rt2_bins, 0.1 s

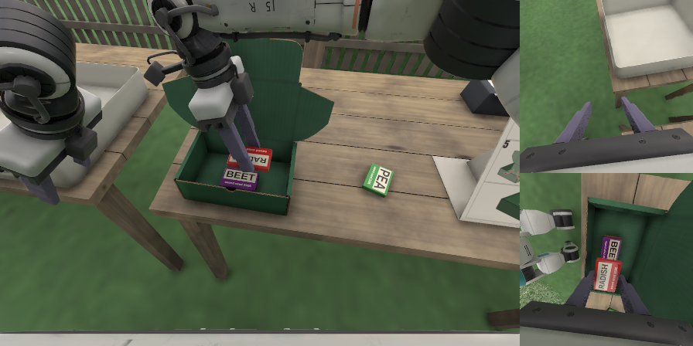R 450 20 923, -5 -28 -96, 98 -17 -1, 54. L 375 335 946, 10 51 -85, 98 -18 0, 71. Base. Head 0 53. Camera 145 0 1261, 61 0 -79, 0 -100 0

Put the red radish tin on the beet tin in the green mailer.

0 129 135 116 128 128 127 167 128 128 128 128 128 128 114 128 128 128 128 128
